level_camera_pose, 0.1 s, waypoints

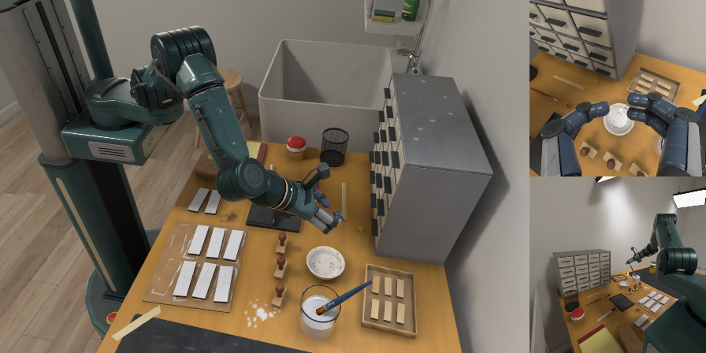R 136 532 497, 76 59 25, 29 3 -96, 18, tips 0 -16 108, 10 17 109, -10 16 109. Camera 746, 0 66 75, 100 0 0
R534633374576559525529503404018t500500500i500500500m500500500

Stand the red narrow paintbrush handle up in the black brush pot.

R536634397555575537553503415018t500499501i500499500m500499500
